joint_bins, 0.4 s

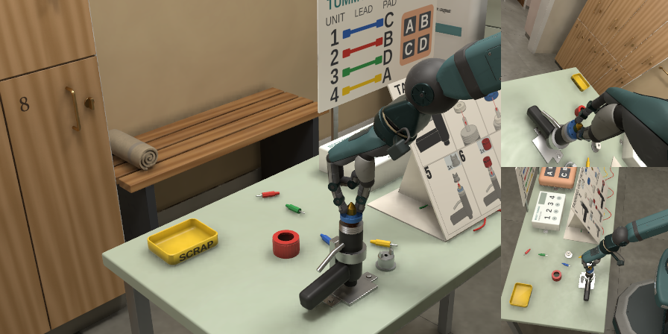R joints -20 -6 125 23 0, 473 164 162, 0 0 -100, 94 34 0, 0, tips 7 37 125, 24 56 126, 7 44 70. Torso joints 488. Camera -244 815 704, 75 -49 -44, -57 -82 -5

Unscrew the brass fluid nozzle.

128 128 128 128 128 8 125 118 129 130 137 130 128 128 128 128
